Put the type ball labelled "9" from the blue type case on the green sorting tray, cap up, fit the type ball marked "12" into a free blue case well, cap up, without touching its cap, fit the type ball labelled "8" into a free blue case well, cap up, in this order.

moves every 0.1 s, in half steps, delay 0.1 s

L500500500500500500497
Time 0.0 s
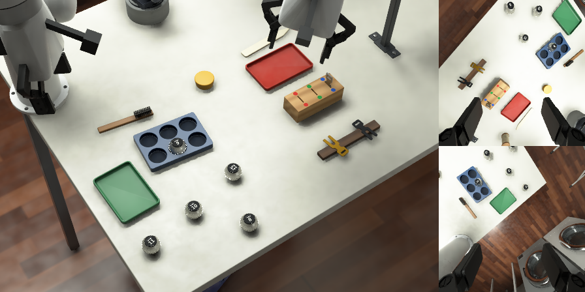C554 R434727440518597486489488401089e403679553 L536749483480596481404485525089e533662596

L486508497494500500500
L465522490486500503491
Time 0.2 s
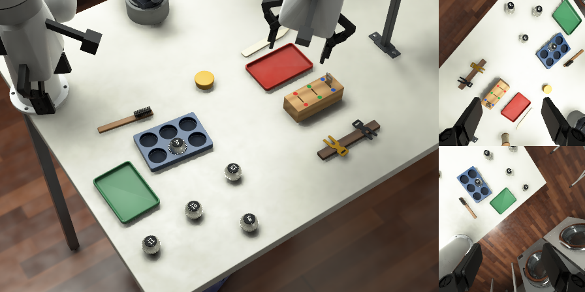C554 R434727440518597486489488401089e403679553 L536749482480596480404486525089e533662596

L435538483476502503500
L419550476468502504485
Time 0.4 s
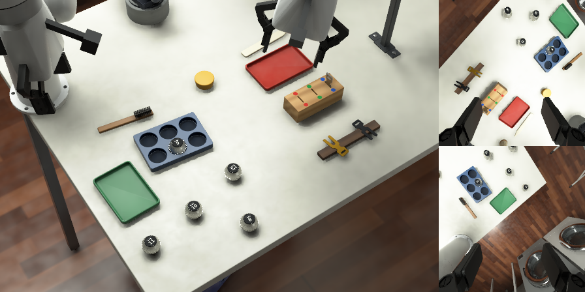C554 R434727440518597486489488401089e403679553 L531751481479595475404486526089e532662596

L405556475462502504500
L403560475460502504480
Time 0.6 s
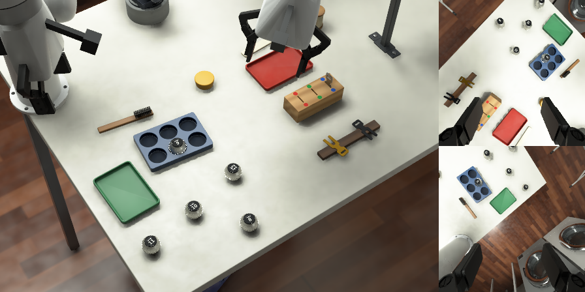C554 R434727440518597486489488401089e403679553 L523756479478591465405487528086e531662596

L417550480466500504500
L443536487476500501500
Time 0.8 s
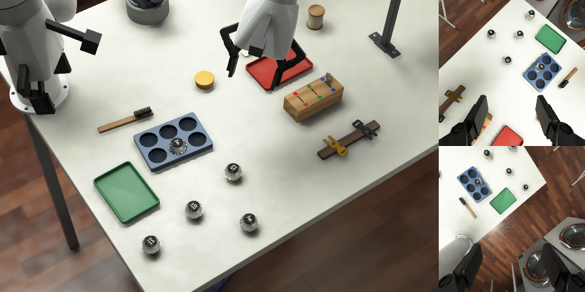C554 R434727440518597486489488401089e403679553 L513762476475586454405489531070e530662594

L465524488482498501500
L463522490484500501500
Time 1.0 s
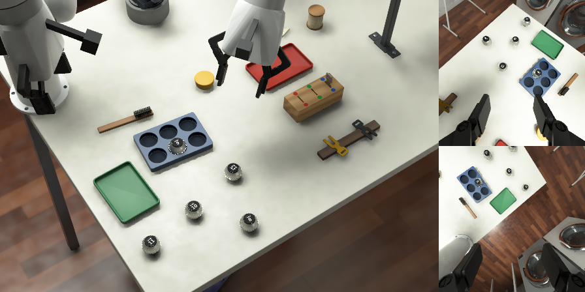C554 R434727440518597486489488401089e403679553 L509765475475582448405491531068e529663590

L465520488484500501500
L469520489486500501494
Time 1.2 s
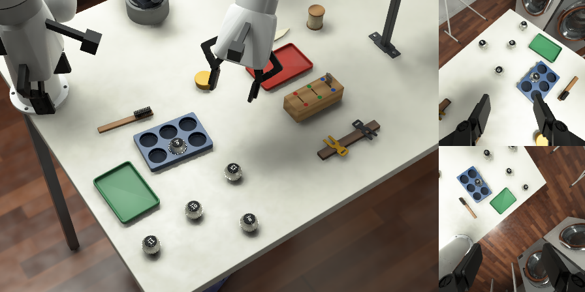C554 R434727440518597486489488401089e403679553 L505767474475579444405492532068e529664587

L474520493488500501500
L472520495490500500500
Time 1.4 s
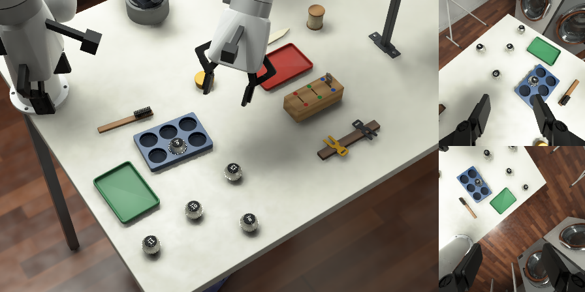C554 R434727440518597486489488401089e403679553 L503769473474576440406493532068e529665583

L468522498492500502500
L466522496492500502500
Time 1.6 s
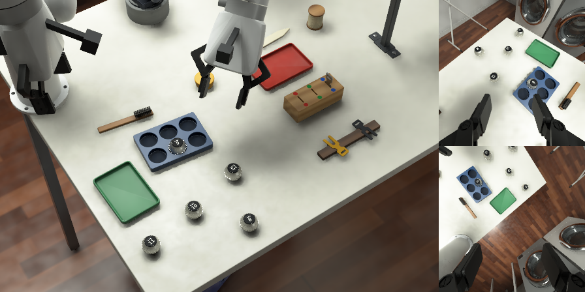C554 R434727440518597486489488401089e403679553 L500770472474573437406494533062e528667580

L472518493492500500500
L471512489490500500500
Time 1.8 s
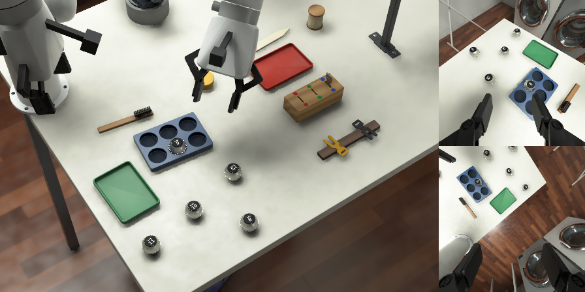C554 R434727440518597486489488401089e403679553 L497773472473571435406494533062e525668578

L472516493490500500500
L461526490484500503496e456510494
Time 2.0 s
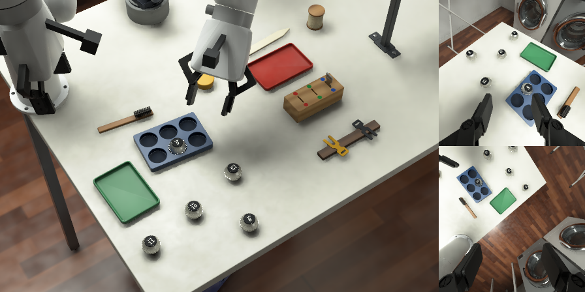C554 R434727440518597486489488401089e403679553 L494774471473569433406495533062e522668577

L437538483476502503500e430520491
L431548483472502503500e417528490
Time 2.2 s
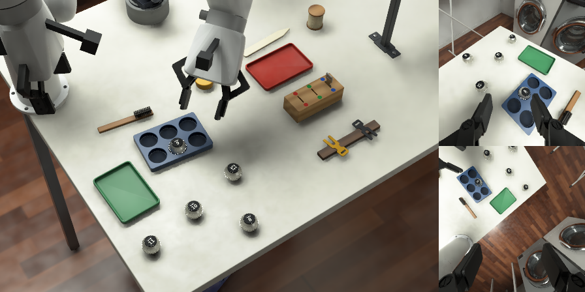C554 R434727440518597486489488401089e403679553 L490777470472565429406496534062e519669576

L443540485474500501500e424528494
L469530489482498501500e446524497
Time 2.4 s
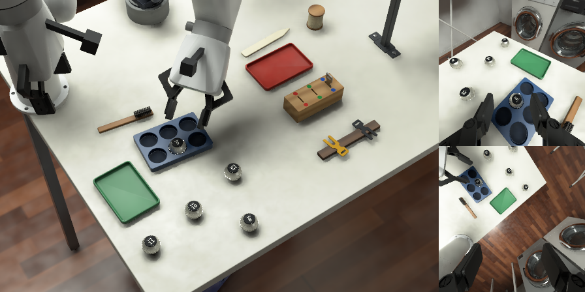C554 R434727440518597486489488401089e403679553 L482782468471556422406499534058e507673575

L486528495e462520496
L496524500e474514495
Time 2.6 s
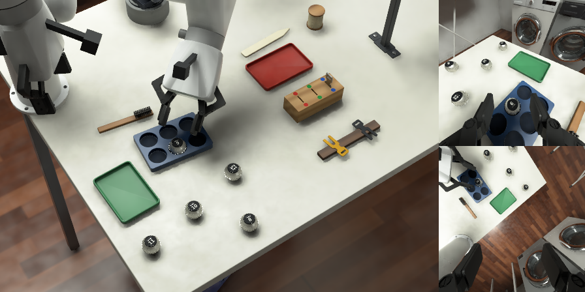C554 R434727440518597486489488401089e403679553 L480784467471554421406500534058e505675575

L500516500e482510499
L498508500e486506503
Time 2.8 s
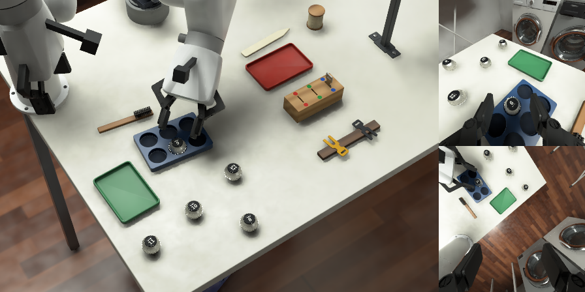C554 R434727440518597486489488401089e403679553 L480786467471553420406500534058e502676574

Le488504503
hold
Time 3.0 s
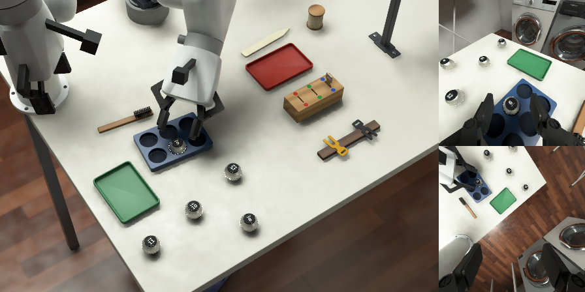C554 R434727440518597486489488401089e403679553 L480787467471553420406500534058e500677574

hold
hold
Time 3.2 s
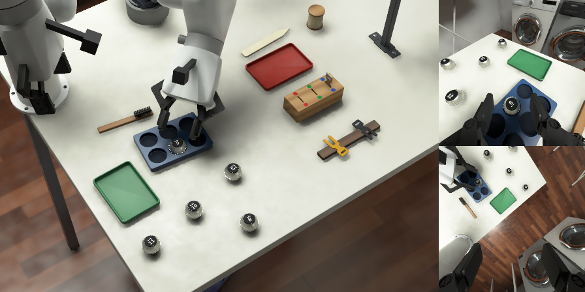C554 R434727440518597486489488401089e403679553 L480787467471553420406500534058e500677574

hold
L498516496500500500493e480514497
L496528490500500500489e466526492
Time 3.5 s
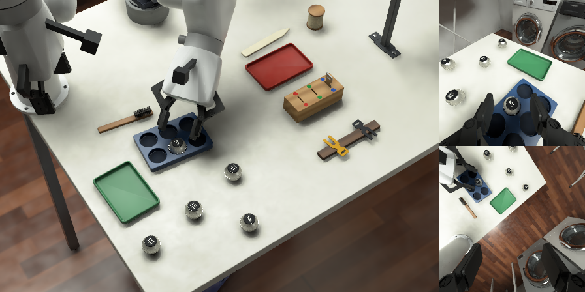C554 R434727440518597486489488401089e403679553 L480787467471553420406500534058e499677574

L494534492e464528492
L498520490e474520495
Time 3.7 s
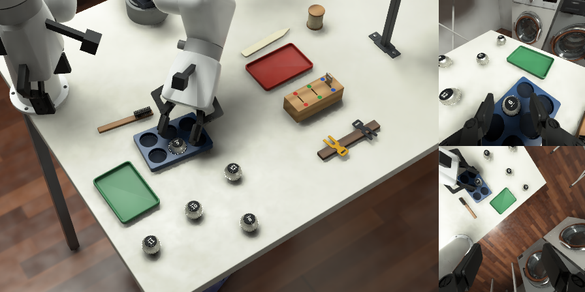C554 R434727440518597486489488401089e403679553 L479791466471554421406500534054e496680574

L500514498e484512499
hold
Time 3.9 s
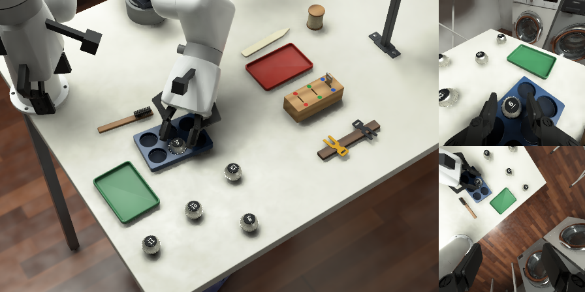C554 R434727440518597486489488401089e403679553 L479793465471554421406500534047e494682573

hold
L500502500500500500479
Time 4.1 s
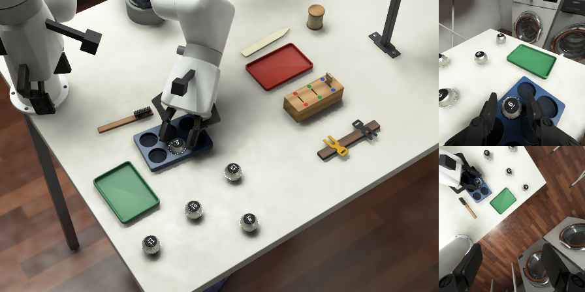C554 R434727440518597486489488401089e403679553 L479793465471553420406500534047e493682573

hold
hold
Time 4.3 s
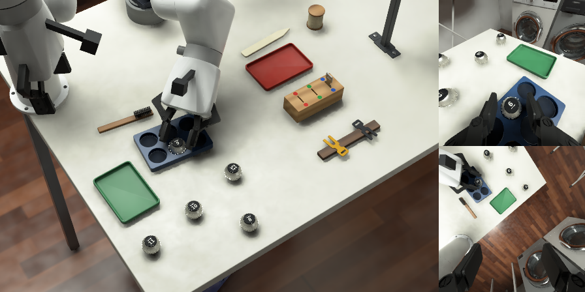C554 R434727440518597486489488401089e403679553 L479793465471553420406500534045e493682573

L500498500
hold
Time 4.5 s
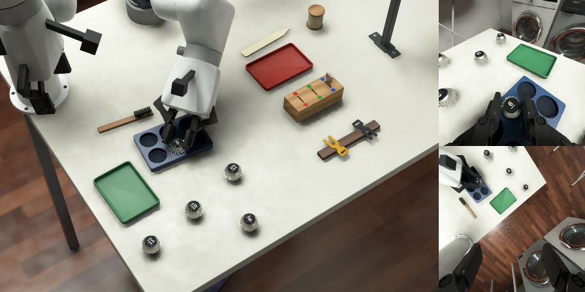C554 R434727440518597486489488401089e403679553 L479793465471553420406500534034e493682573

hold
hold
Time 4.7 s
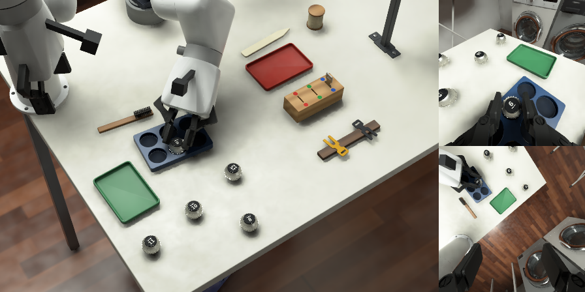C554 R434727440518597486489488401089e403679553 L479793465471553420406500534033e493682573

hold
L500488500500500500490e496496510
L498476500e493494518
L496468496e489494523
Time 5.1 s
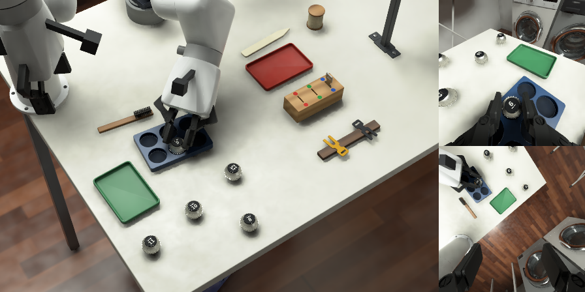C554 R434727440518597486489488401089e403679553 L479793465471553420406500534033e492682574

L489470488500502500500e487500517
L472468469
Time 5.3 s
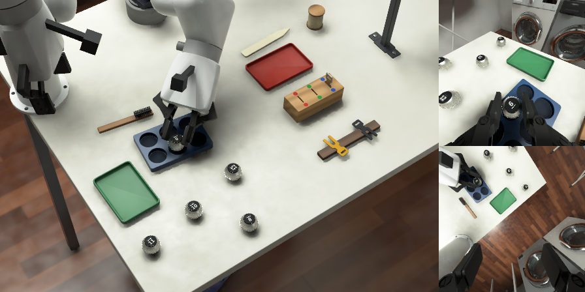C554 R434727440518597486489488401089e403679553 L479789465471553421406500534033e492681576

L451468448498504500500
L435476431500506500500
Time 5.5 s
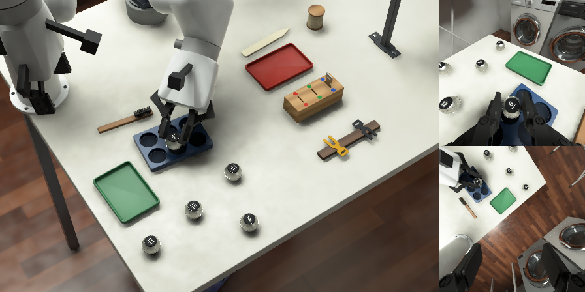C554 R434727440518597486489488401089e403679553 L477786463470553421406500535033e490682576

L430488423500506500500
L432502425500506500500
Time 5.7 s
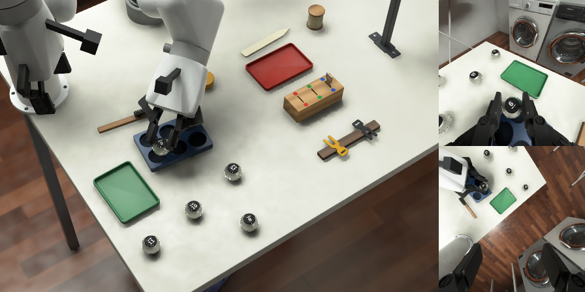C554 R434727440518597486489488401089e403679553 L470784456468553421407500537033e489685574

L437516433500506500500
L449522446
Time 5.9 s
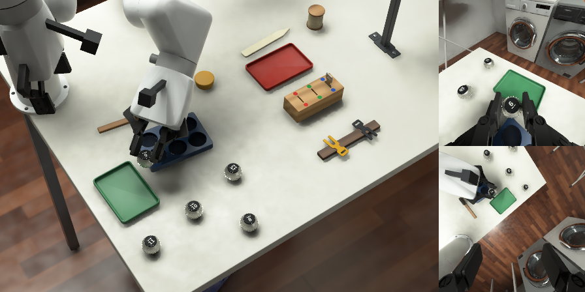C554 R434727440518597486489488401089e403679553 L463783449467553422408500539033e487690569

L462520460498502500500
L479514477498502500500
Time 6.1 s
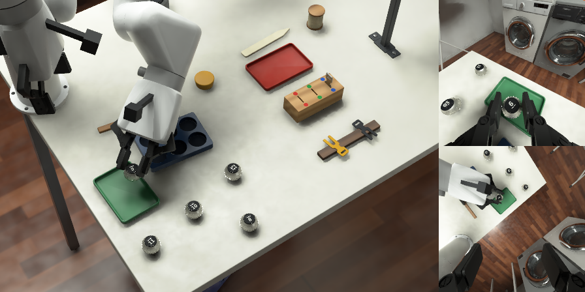C554 R434727440518597486489488401089e403679553 L458786443466553423409500540033e486696565

L494516492
L500508500
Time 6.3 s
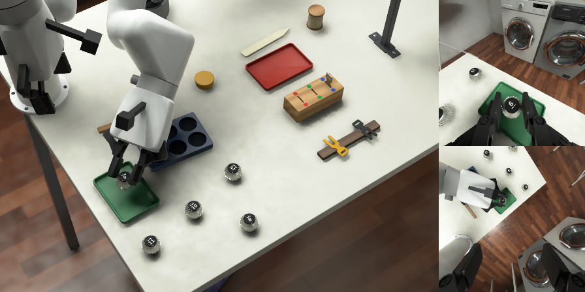C554 R434727440518597486489488401089e403679553 L455787440465553423409500541033e484699563

L498504502
L500502500
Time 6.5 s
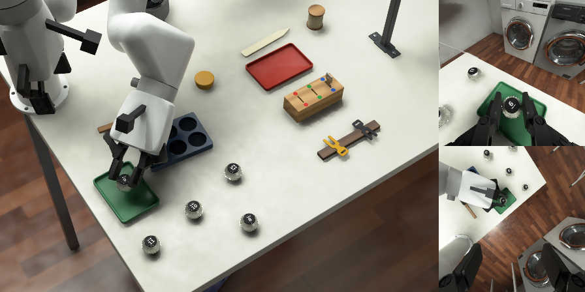C554 R434727440518597486489488401089e403679553 L455788440465553423409500541033e484700563

hold
hold
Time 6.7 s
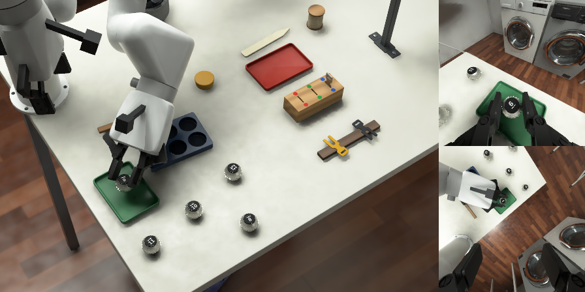C554 R434727440518597486489488401089e403679553 L455789440465553423409500541033e484700563

hold
hold
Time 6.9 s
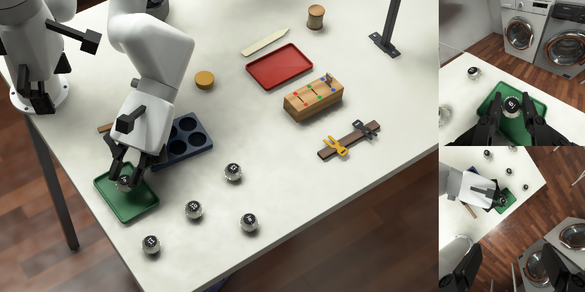C554 R434727440518597486489488401089e403679553 L455789440465553423409500541033e484700563

L500510500
L500520500
L500526500
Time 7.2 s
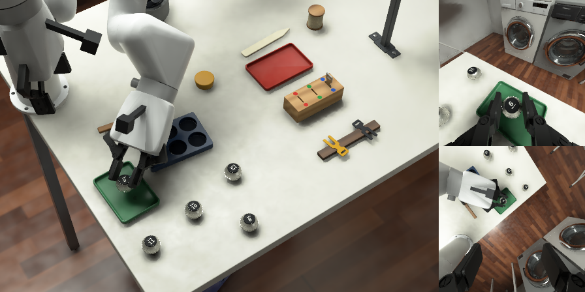C554 R434727440518597486489488401089e403679553 L455789440465553423409500541033e484700563

L500520500e500510492
L500510500
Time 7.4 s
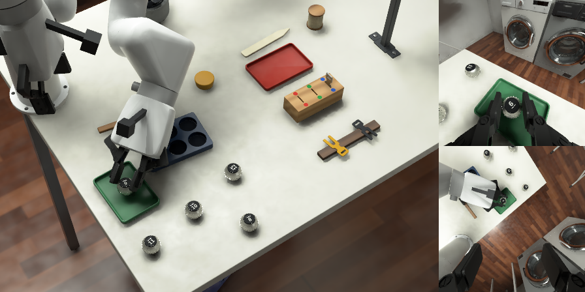C554 R434727440518597486489488401089e403679553 L455792440465553423409500541033e483702562

hold
L500502500
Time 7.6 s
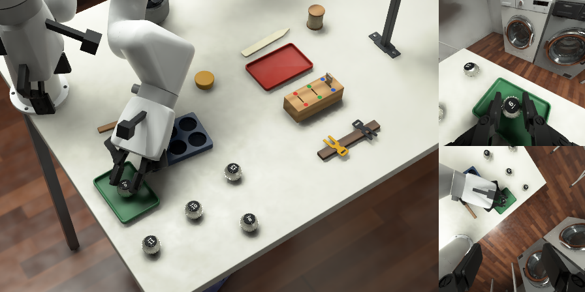C554 R434727440518597486489488401089e403679553 L455793440465553423409500541033e483703562

hold
hold
L500500500500500500515
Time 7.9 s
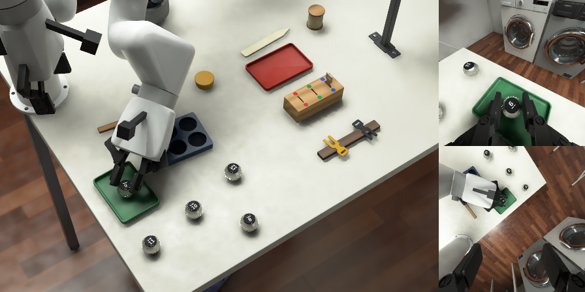C554 R434727440518597486489488401089e403679553 L455793440465553423409500541033e484703561

hold
hold
hold
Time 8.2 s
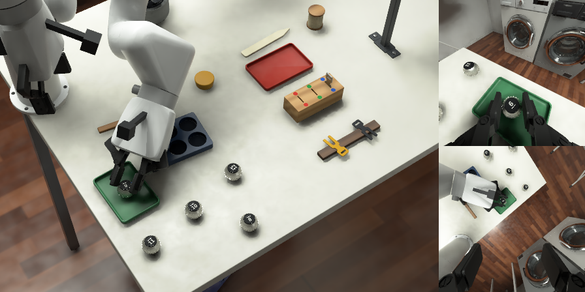C554 R434727440518597486489488401089e403679553 L455793440465553423409500541033e484703561

hold
hold
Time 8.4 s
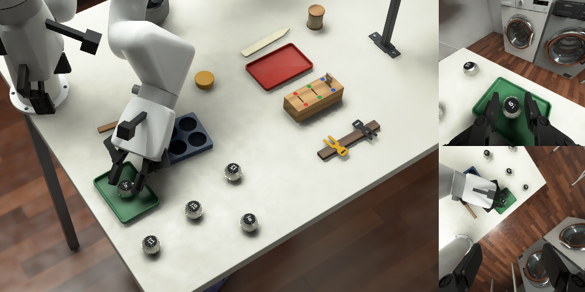C554 R434727440518597486489488401089e403679553 L455793440465553423409500541044e484703561

hold
hold
L500482500
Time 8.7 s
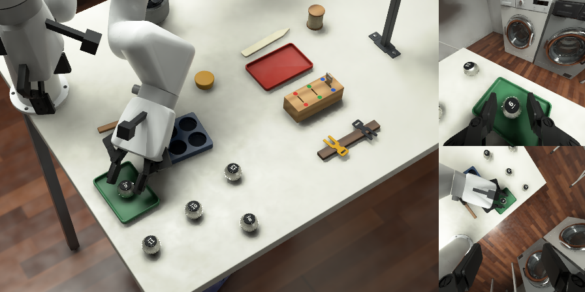C554 R434727440518597486489488401089e403679553 L455793440465553423409500541048e484703561

L504464502
L520452505500496500500
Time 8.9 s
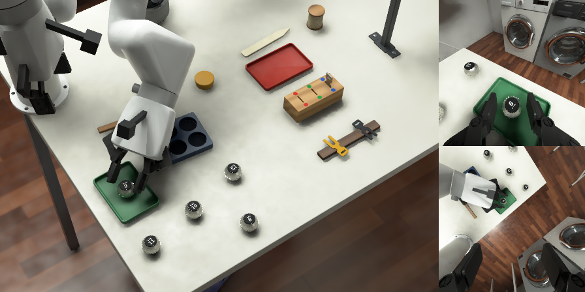C554 R434727440518597486489488401089e403679553 L455792440465553423409500541048e484702562

L545462512502492500504
L575470518502488500500
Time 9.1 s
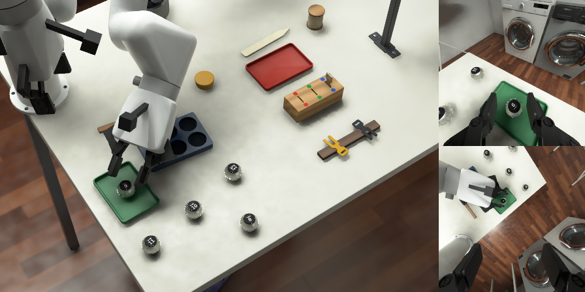C554 R434727440518597486489488401089e403679553 L459786441467553422408500539048e486697564

L595472521500486500507
L607484527500484500500
